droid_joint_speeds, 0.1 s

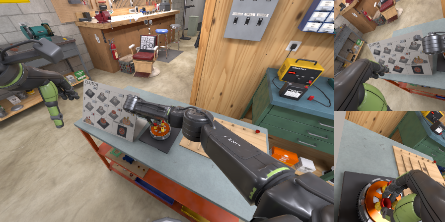R joints 74 -5 -86 45 43 -102 120, 596 -59 114, 0 0 -100, 32 -95 0, 15, tips 14 32 124, 24 62 126, 6 62 125, -10 42 56, -22 41 51. L joints 103 53 -66 122 81 -101 65, 424 194 426, 0 -1 -100, -100 0 0, 96, tips 15 12 123, 21 -106 124, 4 -106 125, -13 -107 122, -28 -104 102. Torso joints 462. Base. Camera 105 -17 657, 72 -17 -67, -22 -97 0

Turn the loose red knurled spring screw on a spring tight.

[-0.01, 0.72, -0.19, 1.36, -0.22, 0.58, -0.92, 0.79, -0.001, -0.026, 0.002, -0.002, 0.029, 0.002, 0.000, 0.026, 0.003, 0.000, 0.000, 0.000, 0.000, 0.000, 0.000, 0.00, -0.01, 0.00, 0.00, 0.00, 0.00, 0.01, 0.00, 0.000, 0.000, 0.000, 0.000, 0.000, 0.000, 0.000, 0.000, 0.000, 0.000, 0.000, 0.000, 0.000, 0.000, 0.000, 0.000, 0.000, 0.000, 0.00]
